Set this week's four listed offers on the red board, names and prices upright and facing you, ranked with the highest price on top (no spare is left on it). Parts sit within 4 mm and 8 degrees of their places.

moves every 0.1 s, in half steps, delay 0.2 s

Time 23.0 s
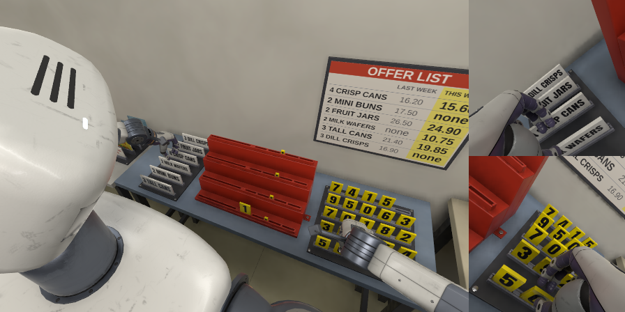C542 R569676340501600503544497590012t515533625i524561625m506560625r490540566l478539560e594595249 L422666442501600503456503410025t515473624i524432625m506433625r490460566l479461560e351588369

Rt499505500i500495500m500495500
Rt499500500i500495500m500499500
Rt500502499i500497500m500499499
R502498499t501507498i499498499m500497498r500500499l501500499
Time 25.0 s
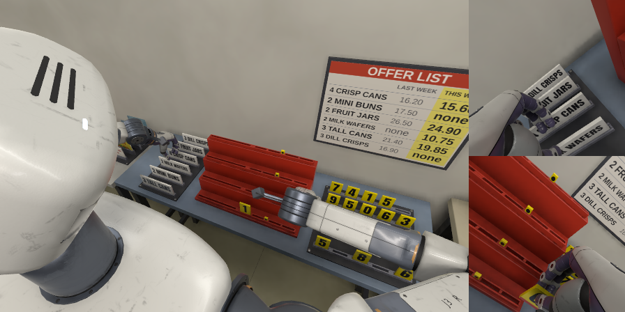C542 R534660360502600504545496589002t515538625i523555626m506555626r490541559l478540554e589602286 L422665442501600503456503410025t515473624i524432625m506433625r490460566l479461560e351588369

R413526545
R429530537
R455530525
R479526512
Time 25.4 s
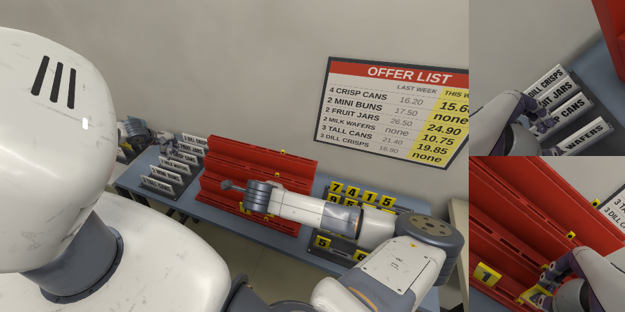C542 R514665371502600504545496589002t515538625i523555626m506555626r490541559l478540554e576610307 L422666442501600503456503410025t515473624i524432625m506433625r490460566l479461560e351588369

R494516502
hold
hold
R500500500502500499500
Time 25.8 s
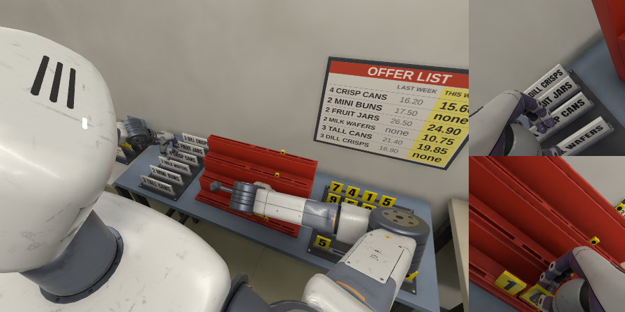C542 R508670374502600504545496589002t515538625i523555626m506555626r490541559l478540554e570613312 L422666442501600503456503410025t515473624i524432625m506433625r490460566l479461560e351588369

hold
hold
R501500502501494502500
R501500502503492503500
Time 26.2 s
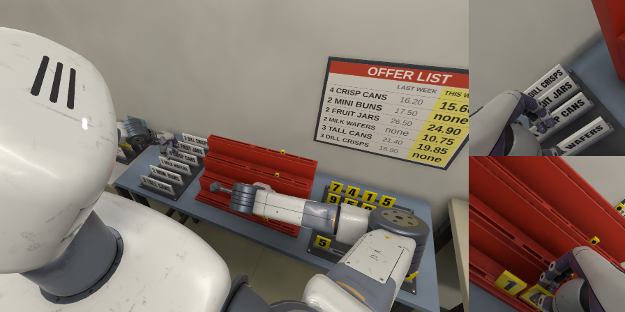C542 R508670374502600505544495589002t515538625i523555626m506555626r490541559l478540554e570614312 L422666442501600503456503410025t515473624i524432625m506433625r490460566l479461560e351588369

R501500502501494502500
R500504500
R500506500
R499510498
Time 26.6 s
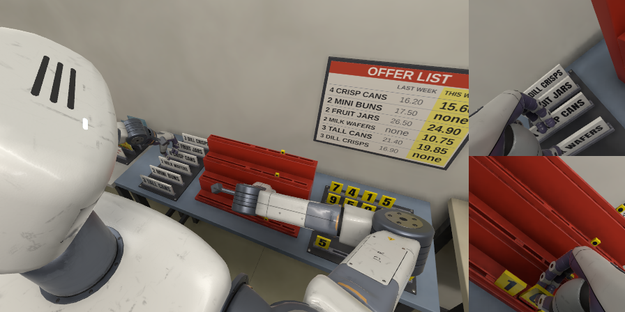C542 R508670374501600506541495591002t515538625i523555626m506555626r490541559l478540554e571613311 L422665442501600503456503410025t515473624i524432625m506433625r490460566l479461560e351588369

R500512500
R500516500
R500514500
R500512500
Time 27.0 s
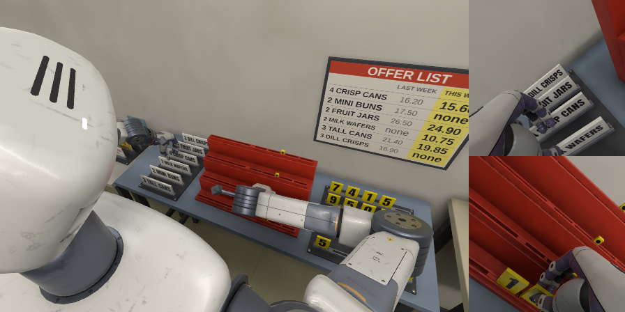C542 R508672374501600505541495591002t515538625i523555626m506555626r490541559l478540554e571614310 L422666442501600503456503410025t515473624i524432625m506433625r490460566l479461560e351588369

hold
hold
hold
hold
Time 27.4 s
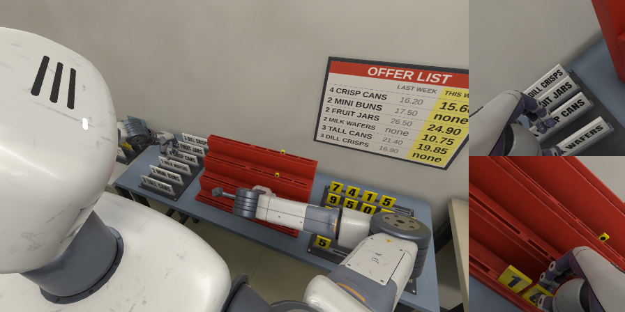C542 R508674374501600505541495591002t515538625i523555626m506555626r490541559l478540554e571615310 L422666442501600503456503410025t515473624i524432625m506433625r490460566l479461560e351588369

R499500498t500505499i500497499m500497499r500501499
R499498498t500502500i500499500m500499500r500501500
R497494497t500499500i500501500m500501500r500499500
R499486496t500497500i500504500m500503500r500499500
R502470493t500495500i500506500m500505500
R508458491t500488499i500512499m500512499r500500502l500500502
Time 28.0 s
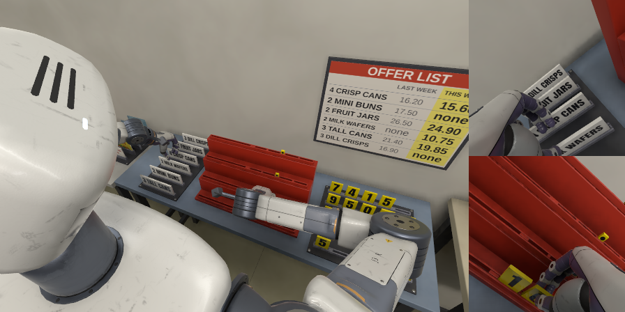C542 R508674374501600506541495591004t515537625i524556626m506555626r490541559l478540554e571615310 L422666442501600503456503410025t515473624i524432625m506433625r490460566l479461560e351588369

R531462487t500491499i500509499r500500504l500500503
R560472481i500506500m500507500l500500503
R587480476500502500500r500500504l500500503
R601484474498502501500r500500502
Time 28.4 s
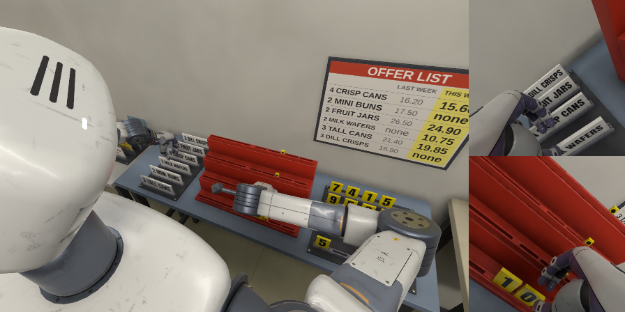C542 R510667372501600506541494591023t515528625i524566625m506565625r490540561l478540555e574611309 L422666442501600503456503410025t515473624i524432625m506433625r490460566l479461560e351588369

R609488473497502500500r500500502
R608488479r500500502l500500501
R609492486499502498500
R611498495499504498500
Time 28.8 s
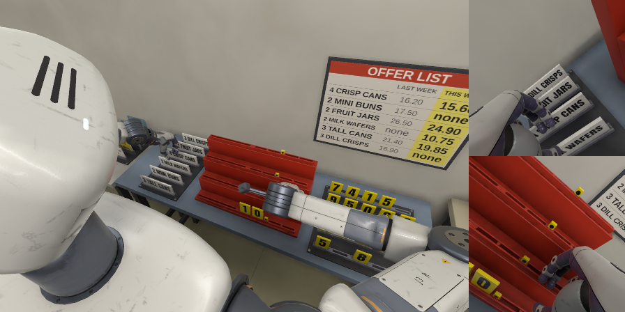C542 R530663367501600505542495591027t515526624i524568626m506568626r490540565l478540558e586604293 L422665442501600503456503410025t515473624i524432625m506433625r490460566l479461560e351588369

R608506513l501499501
R604516530498502501500
R592522540498502501500
R578526539
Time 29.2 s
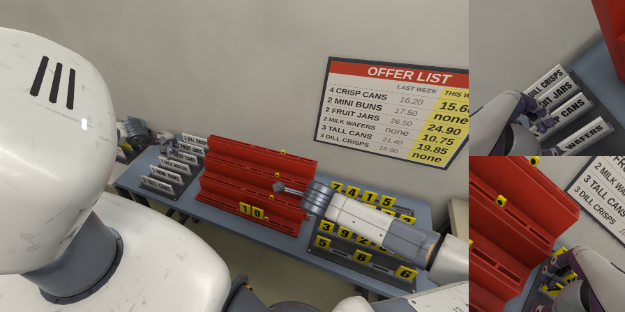C542 R553663366502600504543496590027t515526624i524568626m506568626r490540566l478540559e593598278 L422665442501600503456503410025t515473624i524432625m506433625r490460566l479461560e351588369

R552526527
R525524511
R508516504
hold
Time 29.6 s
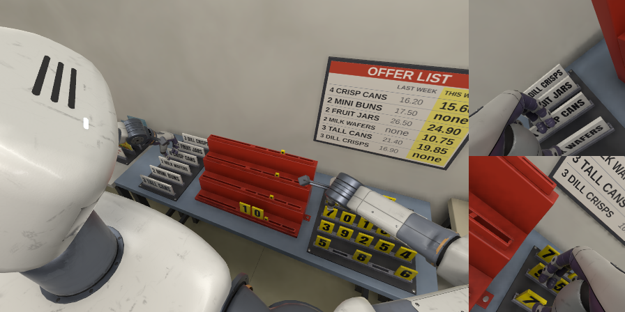C542 R569668373501600503544497590027t515526624i524568626m506568626r490540566l479539560e593598277 L422666442501600503456503410025t515473624i524432625m506433625r490460566l479461560e351588369

hold
hold
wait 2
R498500501
hold
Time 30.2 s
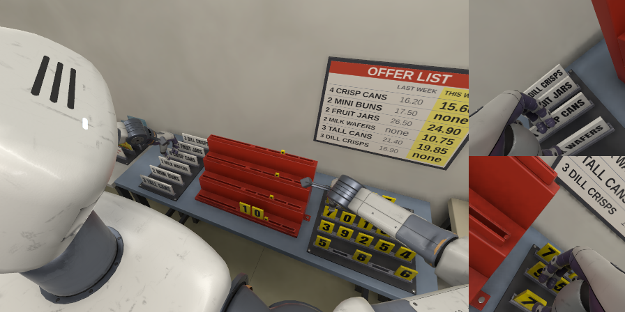C542 R570670373501600503544497590027t515526624i524568626m506568626r490540566l479539560e593598277 L422666442501600503456503410025t515473624i524432625m506433625r490460566l479461560e351588369

R498500501
hold
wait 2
R499508498t500504501i500494500m500494500
R499518498
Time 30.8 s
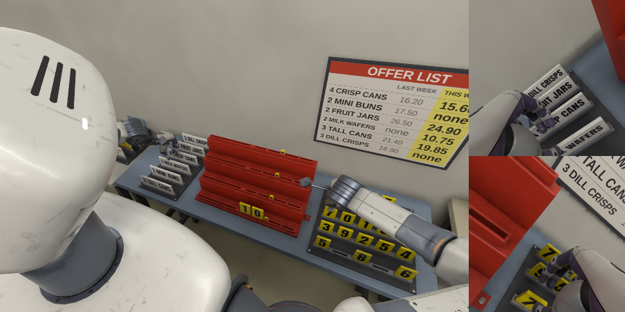C542 R570670374501600503544497590027t515526624i524568626m506568626r490540566l479539560e593599277 L422665442501600503456503410025t515473624i524432625m506433625r490460566l479461560e351588369

R499526498t500505500i500493499m500494499
R498528501t500506500i500493500m500494500
R500522500t500506500i500494500m500494500
R500514500t500505500i500495500m500495500
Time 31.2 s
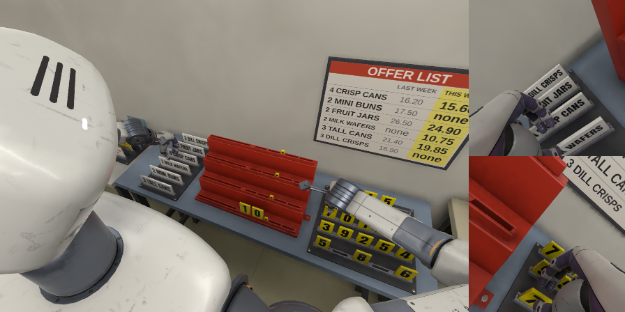C542 R570674373501600503544497590016t515530625i524561625m506561625r490540566l479539560e592600278 L422665442501600503456503410025t515473624i524432625m506433625r490460566l479461560e351588369

R500506500t500506500i500493500m500494500
Rt500506500i500494500m500494500
Rt500504500
Rt500506498i499497498m500499498r500500499l500500499
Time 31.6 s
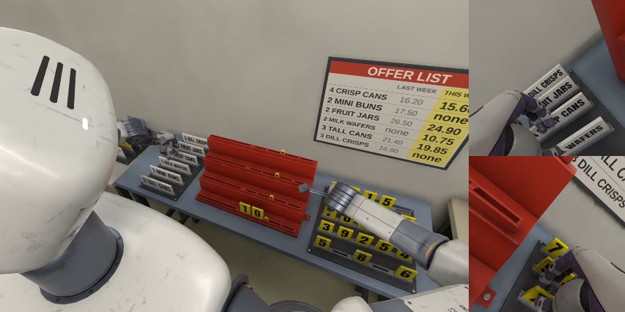C542 R570676374501600503544497590004t515536625i524555626m507555626r490540566l479539560e592602278 L422665442501600503456503410025t515473624i524432625m506433625r490460566l479461560e351588369

Rt501508497m499499498r500500497l500500497
R502500499
R500490500r500500497
R500476500t500506498r500500497l501501498
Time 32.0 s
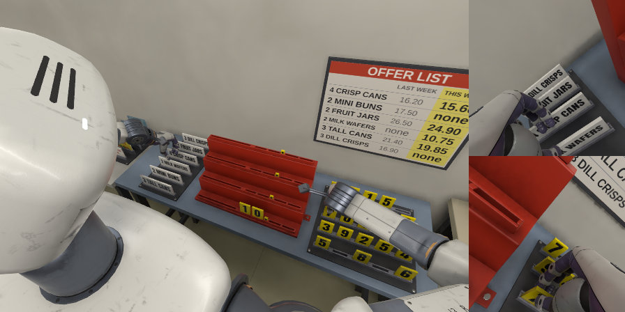C542 R570676374501600503544497590003t515537625i524554626m506555625r490540565l479539558e592602278 L422666442501600503456503410025t515473624i524432625m506433625r490460566l479461560e351588369

R500452500
R500436500
R496432498t501506498m500497498r499501498l500501498
R486440493
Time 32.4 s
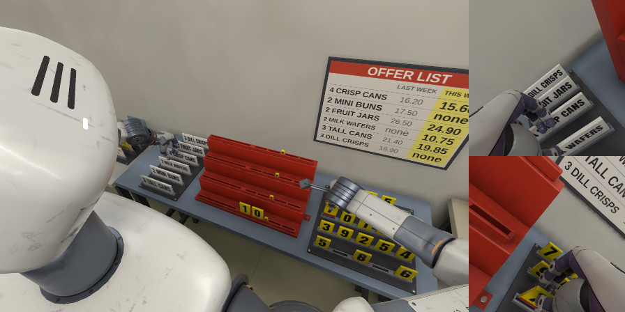C542 R570669374501600503544496590003t515537625i524554626m506555626r491540561l479540555e592599277 L422666442501600503456503410025t515473624i524432625m506433625r490460566l479461560e351588369

R463456481
R439470471
R418480462502500499500e499496508
R405488460
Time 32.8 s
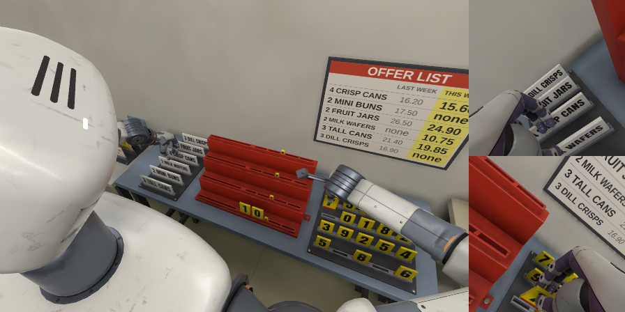C542 R564658371501600503544497590002t515537624i524554626m506555625r490541560l479541554e594595276 L422666442501600503456503410025t515473624i524432625m506433625r490460566l479461560e351588369

R399504471
R399520486
R399534505
R402542515500500500500
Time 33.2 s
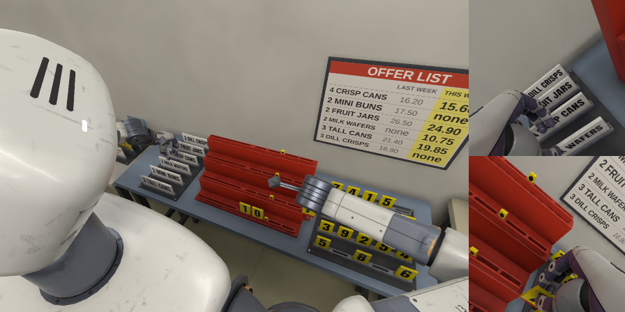C542 R545657364502600505544495589002t515537624i524554626m506555625r490541560l479541554e592596280 L422665442501600503456503410025t515473624i524432625m506433625r490460566l479461560e351588369

R418542517
R434538514
R458534507
R481526503
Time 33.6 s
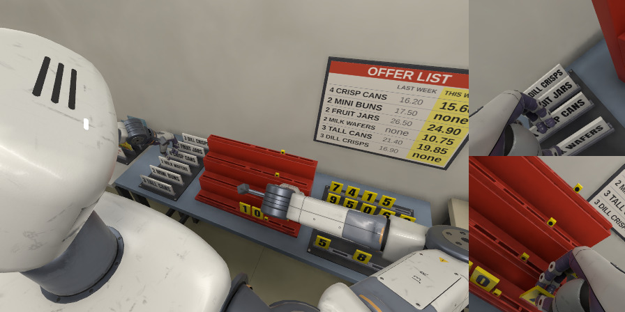C542 R526665367502600504545495589002t515537624i524554626m506555625r490541560l479541554e585605295 L422666442501600503456503410025t515473624i524432625m506433625r490460566l479461560e351588369

R496516501
hold
hold
Ri499496498m500498499r500501499
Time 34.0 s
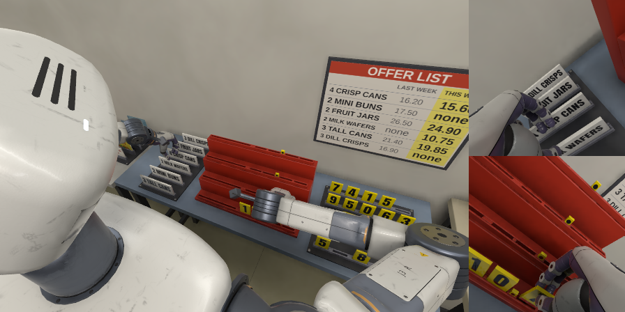C542 R522670367502600505545495589002t515537624i524554626m506555625r490541560l479541554e581609300 L422665442501600503456503410025t515473624i524432625m506433625r490460566l479461560e351588369

hold
R500500500
R500504503497502503500
R498506504
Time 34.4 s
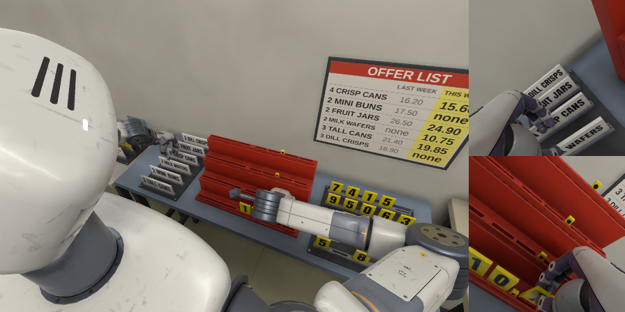C542 R522670367502600505544495589002t515537624i524554625m506555625r490542559l479541554e581610300 L422666442501600503456503410025t515473624i524432625m506433625r490460566l479461560e351588369

R500508503
R501510502
R502516499
R500516500
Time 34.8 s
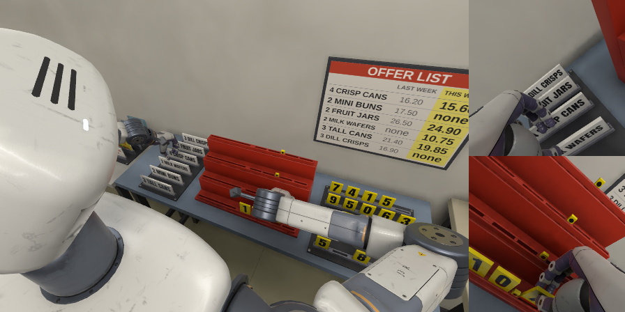C542 R522671368501600503545497589002t515537624i524554625m506555625r490542559l479541554e580610300 L422666442501600503456503410025t515473624i524432625m506433625r490460566l479461560e351588369

R500514500
R500508500
R500504500
hold
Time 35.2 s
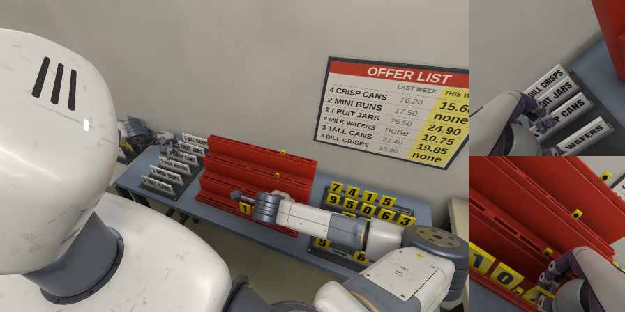C542 R522674368501600503545497589002t515537624i524554625m506555625r490542559l479541554e580611300 L422665442501600503456503410025t515473624i524432625m506433625r490460566l479461560e351588369

hold
R499498498t501504499i499497500
R499496498t500501500i500499500m500499500
R499492498t500499500i500501500m500501500
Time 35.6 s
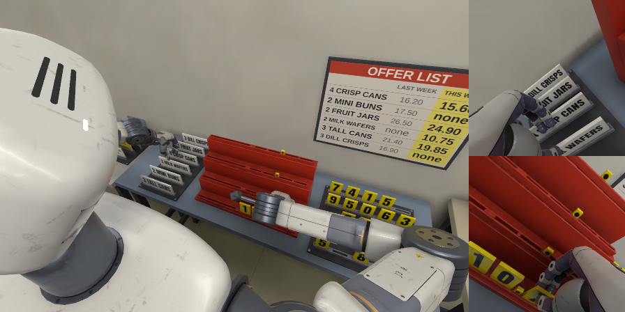C542 R522675368501600503545497589002t515537624i524554625m506555625r490542559l479541554e580612300 L422665442501600503456503410025t515473624i524432625m506433625r490460566l479461560e351588369

R499486496t500497500i500504500m500504500
R499470493t500495500i500505500m500506500
R505458488t500489500i500512500m500511500r500499503l500499502
R524466479t500492500r500498503l500499504
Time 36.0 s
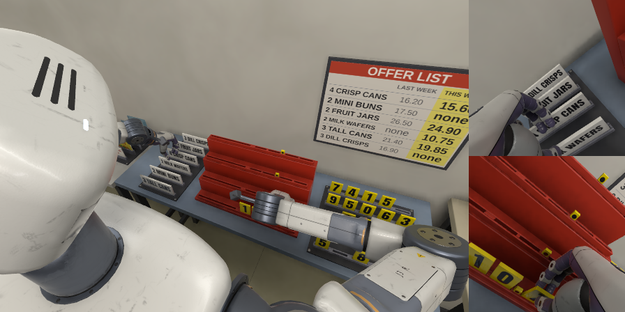C542 R522672367501600503545497589007t515535625i524556626m506557625r490542559l479541554e580611300 L422666442501600503456503410025t515473624i524432625m506433625r490460566l479461560e351588369

R547480468r500498504
R573492456r500499503l500499504
R591498449
R599500447500498500500r500500502
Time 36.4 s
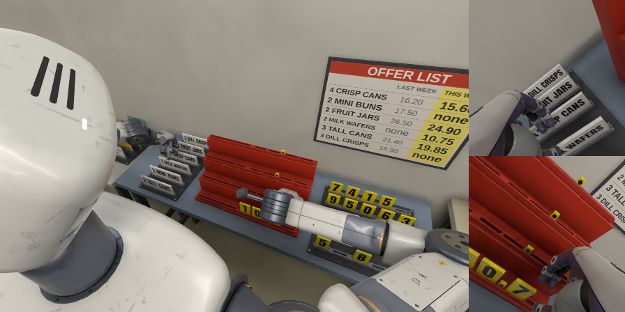C542 R528666362501600503545496589026t515526625i524567626m506567625r490540563l478540557e585606294 L422666442501600503456503410025t515473624i524432625m506433625r490460566l479461560e351588369

R597502447l501500501
R586506453r500501502
R571510460
R546516477
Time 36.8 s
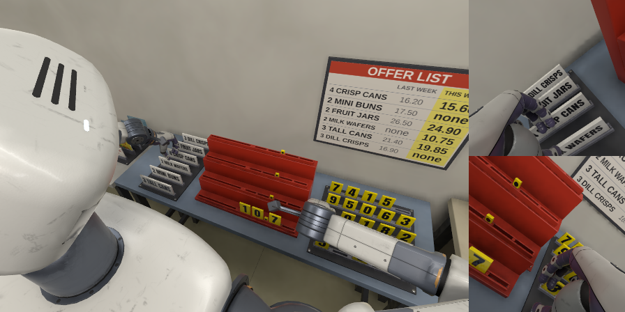C542 R548666351501600503545496589026t515526625i524567626m506567625r490540565l479539559e593600272 L422665442501600503456503410025t515473624i524432625m506433625r490460566l479461560e351588369

R522522489
R507516496
hold
R500500500
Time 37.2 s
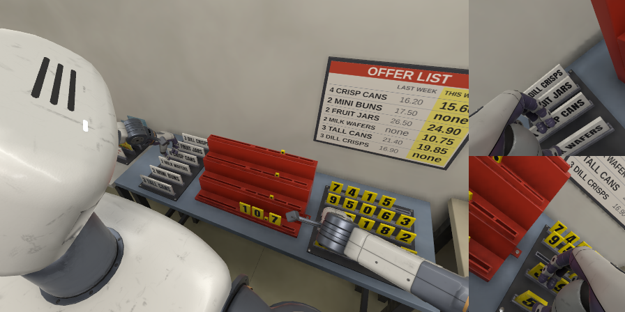C542 R556670347501600503544497590026t515526625i524567626m506567625r490540566l479539560e595597260 L422665442501600503456503410025t515473624i524432625m506433625r490460566l479461560e351588369

hold
hold
R500508500t500506500i500494500m500495500 L500516503t500494500i500505500m500505500
R500518500 L500534503
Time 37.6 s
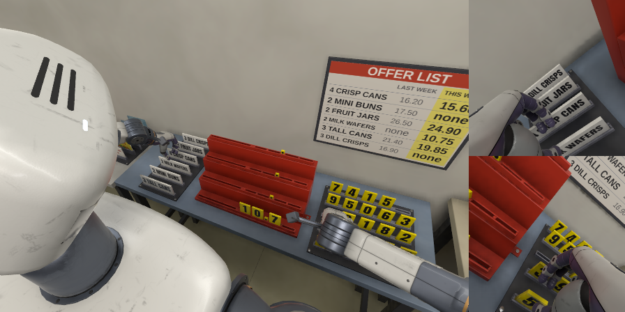C542 R557670346501600503545497589026t515526625i524567626m506567625r490540566l479539560e595597260 L422665442501600503456503410025t515473624i524432625m506433625r490460566l479461560e351588369

R500526500t500506500i500494500m500495500 L498550501i500505500
R500528503t500505500i500494500m500495500 L498552501t500495500i500505500m500505500e515514511
R498522501t500505500i500494500m500495500 L498540501t500496500i500505500m501505500e509506508
R500514500t500505500i500494500m500495500e500502506 L501522502502500499500t500496500i500505500m501505500
